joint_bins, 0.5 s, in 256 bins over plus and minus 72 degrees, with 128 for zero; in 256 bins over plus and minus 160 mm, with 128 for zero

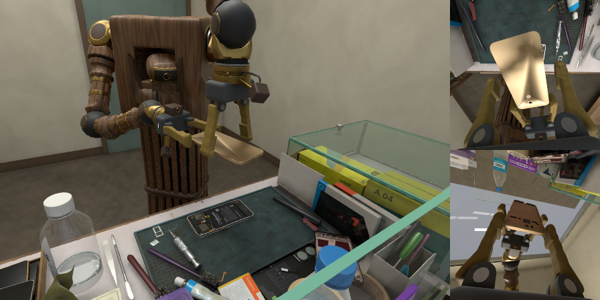R joints 32 -2 115 100 -3 28 30, 411 252 195, 50 87 -1, -87 50 0, 73. L joints 142 -12 -26 105 35 -47 21, 453 323 205, 0 0 -100, 87 -49 0, 100. Torso joints 360. Camera 896 417 397, -88 -20 -42, -24 97 4

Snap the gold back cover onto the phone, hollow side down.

128 128 128 128 128 128 128 162 128 128 128 128 128 128 128 209 128
